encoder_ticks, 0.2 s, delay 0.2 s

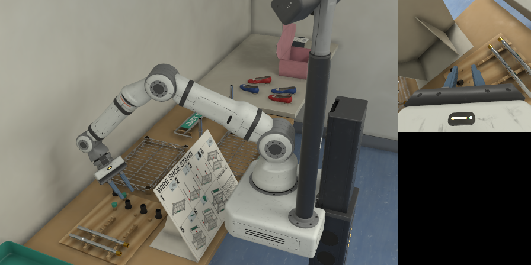R joints -13 58 78 12 81 42, 550 162 165, -61 6 -79, 47 83 -30, 32. Torso joints 592. Base. Camera -275 1255 1196, 37 -77 -51, -91 -42 -3
1897,2709,2934,2183,2965,2531,32,592,0,0,2048

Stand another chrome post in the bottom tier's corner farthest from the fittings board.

1822,2829,2756,2205,3034,2333,32,592,0,0,2048
